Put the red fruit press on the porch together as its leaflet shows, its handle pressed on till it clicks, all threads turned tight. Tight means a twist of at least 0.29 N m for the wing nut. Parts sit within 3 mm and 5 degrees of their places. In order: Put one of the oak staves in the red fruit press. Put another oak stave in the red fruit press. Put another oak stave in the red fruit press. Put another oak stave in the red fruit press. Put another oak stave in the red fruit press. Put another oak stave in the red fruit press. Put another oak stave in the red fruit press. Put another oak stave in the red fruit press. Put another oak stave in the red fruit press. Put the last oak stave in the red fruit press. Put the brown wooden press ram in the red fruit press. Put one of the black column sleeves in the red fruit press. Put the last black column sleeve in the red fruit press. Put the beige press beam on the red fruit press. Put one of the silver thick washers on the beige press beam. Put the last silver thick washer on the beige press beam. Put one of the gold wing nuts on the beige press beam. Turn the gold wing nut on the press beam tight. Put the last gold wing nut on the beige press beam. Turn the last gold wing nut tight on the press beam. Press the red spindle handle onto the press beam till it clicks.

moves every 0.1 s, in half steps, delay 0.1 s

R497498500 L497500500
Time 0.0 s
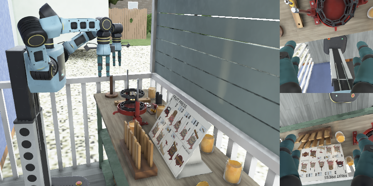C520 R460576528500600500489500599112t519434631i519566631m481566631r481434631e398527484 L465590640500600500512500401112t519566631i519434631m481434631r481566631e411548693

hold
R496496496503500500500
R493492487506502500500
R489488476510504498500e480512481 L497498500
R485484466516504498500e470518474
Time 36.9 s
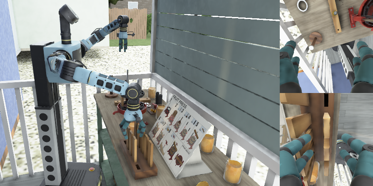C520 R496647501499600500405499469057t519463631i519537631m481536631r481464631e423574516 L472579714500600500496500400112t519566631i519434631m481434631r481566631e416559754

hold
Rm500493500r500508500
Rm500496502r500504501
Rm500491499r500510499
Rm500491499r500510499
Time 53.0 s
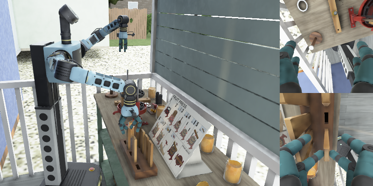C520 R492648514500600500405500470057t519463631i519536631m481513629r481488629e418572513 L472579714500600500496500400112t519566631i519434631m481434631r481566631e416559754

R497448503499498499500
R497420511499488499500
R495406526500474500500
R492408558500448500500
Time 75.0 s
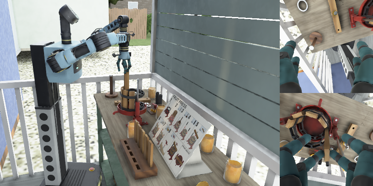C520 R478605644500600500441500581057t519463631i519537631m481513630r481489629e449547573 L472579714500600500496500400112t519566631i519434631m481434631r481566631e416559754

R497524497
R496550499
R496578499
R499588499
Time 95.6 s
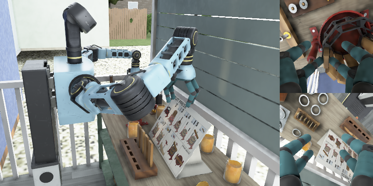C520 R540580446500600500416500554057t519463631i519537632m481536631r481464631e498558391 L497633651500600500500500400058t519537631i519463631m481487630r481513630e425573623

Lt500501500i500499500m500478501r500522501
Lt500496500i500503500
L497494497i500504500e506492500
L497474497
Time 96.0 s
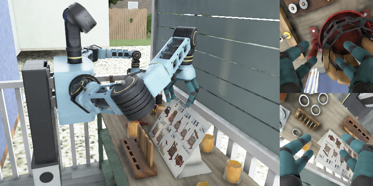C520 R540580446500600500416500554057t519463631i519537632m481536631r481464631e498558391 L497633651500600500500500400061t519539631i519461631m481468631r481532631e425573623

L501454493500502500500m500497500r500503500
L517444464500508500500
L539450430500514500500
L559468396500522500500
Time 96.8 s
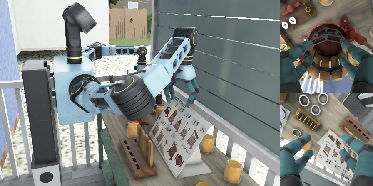C520 R540580446500600500416500554057t519463631i519537632m481536631r481464631e498558391 L511624627500600501481501402057t519537631i519463631m481464631r481536631e436567620

L560510358499540499500
L551510353499542499500
L543512350499544499500
L531512348499544499500
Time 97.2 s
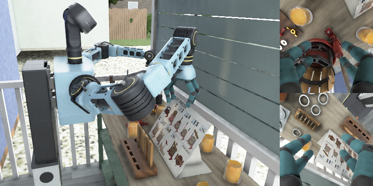C520 R540580446500600500416500554057t519463631i519537632m481536631r481464631e498558391 L522626602500600501458501409057t519537631i519463631m481464631r481536631e448566615

L521512347499544499500e564492461
L508512346497546500500e561492459
L497512346497546500500e561496456
L486512346497544500500e555498456
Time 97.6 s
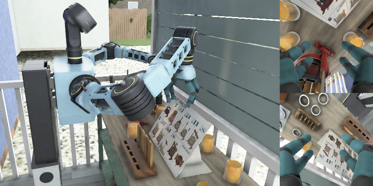C520 R540580446500600500416500554057t519463631i519537632m481536631r481464631e498558391 L526628579500600501438501421057t519537631i519463631m481464631r481536631e457565610

L476512348499542499500e552496453
L465512351499542499500
L456512351497540500500
L448510354497538500500
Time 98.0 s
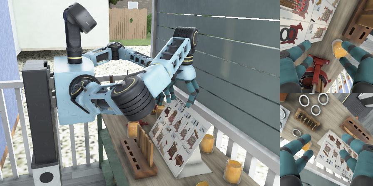C520 R540580445500600500416500554057t519463631i519537632m481536631r481464631e498558391 L522630549500600501418501443057t519537631i519463631m481464631r481536631e469564600

L442510357497534500500
L440510363497530500500
L443510371497526500500
L453508395497520500500
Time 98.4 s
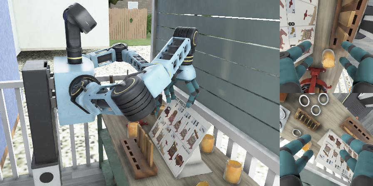C520 R540580445500600500416500554057t519463631i519537632m481536631r481464631e498558391 L513632524500600501408501461057t519537631i519463631m481464631r481536631e477564588

L464506422497514500500
L479504455
hold
hold
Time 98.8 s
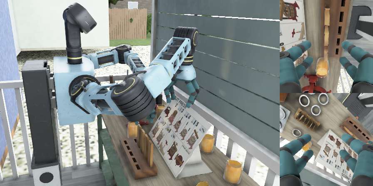C520 R540580445500600500416500554057t519463631i519537632m481536631r481464631e498558391 L508633511500600500405500468057t519537631i519463631m481464631r481536631e481565581

hold
hold
hold
hold
L497498503
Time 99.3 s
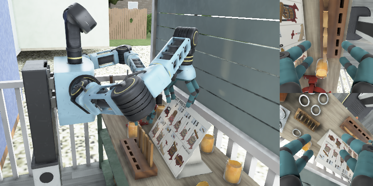C520 R540580445500600500416500554057t519463631i519537632m481536631r481464631e498558391 L508633510500600500405500468057t519537631i519463631m481464631r481536631e481565581

L496498504
hold
hold
hold
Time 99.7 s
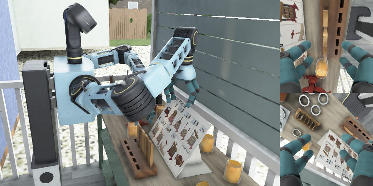C520 R540580445500600500416500554057t519463631i519537632m481536631r481464631e498558391 L508633511500600499405500468057t519537631i519463631m481464631r481536631e481565582

L503500491
L508500480
L511500474500502500500e511496471
L511498474
L507498484
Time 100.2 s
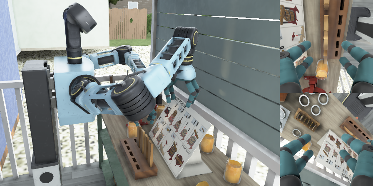C520 R540580445500600500416500554057t519463631i519537632m481536631r481464631e498558391 L510633508500600500405500468057t519537631i519463631m481464631r481536631e482565577

hold
hold
hold
hold
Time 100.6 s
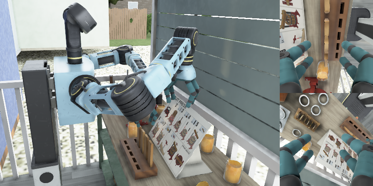C520 R540580445500600500416500554057t519463631i519537632m481536631r481464631e498558391 L510633506500600500405500469057t519537631i519463631m481464631r481536631e483564576

L499520499501502499500
L499542499
L497558497
L499558499500502500500
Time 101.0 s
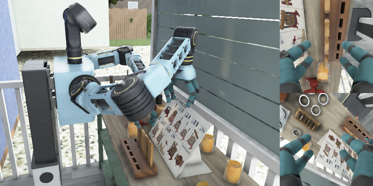C520 R540580445500600500416500554057t519463631i519537632m481536631r481464631e498558391 L511638506500600500405500470057t519537631i519463631m481464631r481536631e483567575

L497552500
L499544501
L496528502
hold
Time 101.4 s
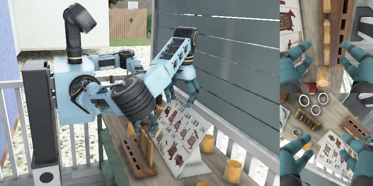C520 R540580445500600500416500554057t519463631i519537632m481536631r481464631e498558391 L511647505500600500405500470057t519537631i519463631m481464631r481536631e484571574

hold
hold
Lm500507500r500493500
Lm500504502r500496502
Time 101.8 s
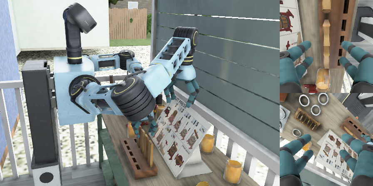C520 R540580445500600500416500554057t519463631i519537632m481536631r481464631e498558391 L511648505500600500405500470057t519537631i519463631m481464631r481536631e484571574

Lm500509499r500491499
Lm500509499r500491499
Lm500510499r500490499
Lm500508499r500492499
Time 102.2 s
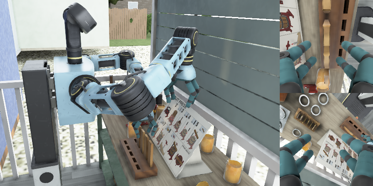C520 R540580445500600500416500554057t519463631i519537632m481536631r481464631e498558391 L511648505500600500405500470057t519537631i519463631m481473631r481527631e484571574

Lm500507499r500493499
Lm500507499r500493499
Lm500507499r500493499
Lm500507499r500493499
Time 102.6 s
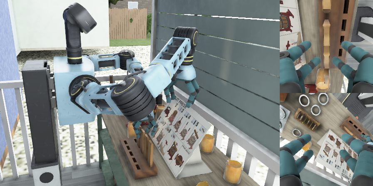C520 R540580445500600500416500554057t519463631i519537632m481536631r481464631e498558391 L511648505500600500405500470057t519537631i519463631m481482630r481518630e484571574

Lm500507499r500493499
Lm500507499r500493499
Lm500507499r500493499
L499496501m500507498r500493498
L499476501
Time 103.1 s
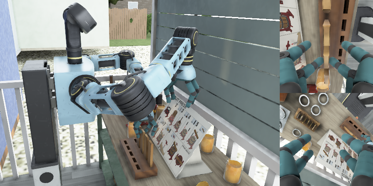C520 R540580445500600500416500554057t519463631i519537632m481536631r481464631e498558391 L511648505500600500405500470057t519537631i519463631m481488630r481512630e484571574

L499450501
L496422502500496500500
L496402502500492500500
L499376504500484500500
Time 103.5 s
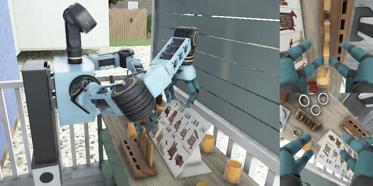C520 R540580445500600500416500554057t519463631i519537632m481536631r481464631e498558391 L511641505500600500405500470057t519537631i519463631m481488630r481512630e484568575

L500358508500478500500
L502346518500470500500
L504344525500464500500e473428508
L507346537501460501500
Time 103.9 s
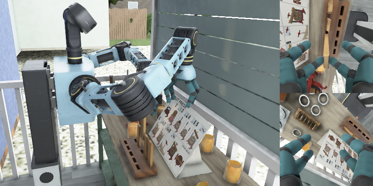C520 R540580445500600500416500554057t519463631i519537632m481536631r481464631e498558391 L511614507501600500410501456057t519537631i519463631m481488630r481512630e479555578

L508350546501456501500
L513356562500454500500
L518364577500450500500
L523378598500448500500
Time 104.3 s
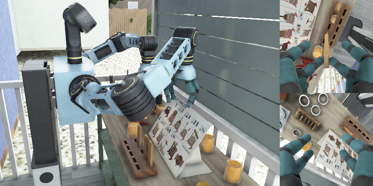C520 R540580445500600500416500554057t519463631i519537632m481536631r481464631e498558391 L513588516501600500425500434057t519537631i519463631m481488630r481512630e473545581

L529396615501446501500e458464529
L532418632501446501500e451462534
L534438642501444501500e454472537
L528454651500444500500e450474538
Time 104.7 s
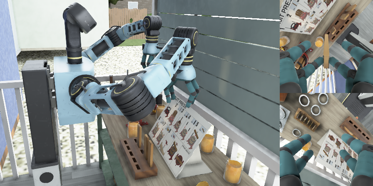C520 R540580445500600500416500554057t519463631i519537632m481536631r481464631e498558391 L519571536500600500449500414057t519537631i519463631m481488630r481512630e465539588

L521464655501442499500e453482538
L507468658503442500500e453490541
L495470660503444500500e452488537
L482470659503444500500e449490537
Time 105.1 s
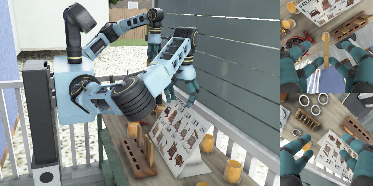C520 R540580445500600500416500554057t519463631i519537632m481536631r481464631e498558391 L522564562500600499481499402057t519537631i519463631m481488630r481512630e456536595

L472470658501446499500e444488533
L460470655501446499500e446492531
L453476654503448500500e449500531
L450496651503450500500e453512538
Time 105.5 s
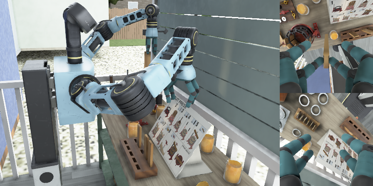C520 R540580445500600500416500554057t519463631i519537632m481536631r481464631e498558391 L517559589501600499513499401057t519537631i519463631m481488630r481512630e446535601

L450522646501452501500e454524542
L454562630501456501500
L462596607501458501500
L472622576501464501500
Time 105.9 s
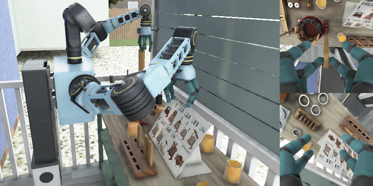C520 R540580446500600500416500554057t519463631i519537632m481536631r481464631e498558391 L510563611501600499538499407057t519537631i519463631m481488630r481512630e440538607

L482630549501470501500
L488614524501478501500
L493586510501484499500
L496548502501490499500
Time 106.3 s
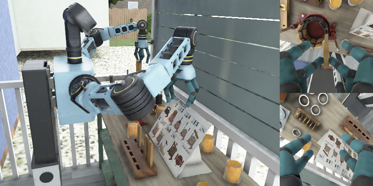C520 R540580446500600500416500554057t519463631i519537632m481536631r481464631e498558391 L507584622500600500555500416057t519537631i519463631m481488630r481512630e433548615

hold
L497504497
hold
hold
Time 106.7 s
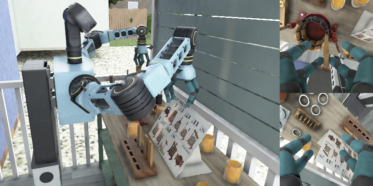C520 R540580446500600500416500554057t519463631i519537632m481536631r481464631e498558391 L506591622500600500558500419057t519537631i519463631m481488630r481512630e431551617

hold
hold
hold
hold
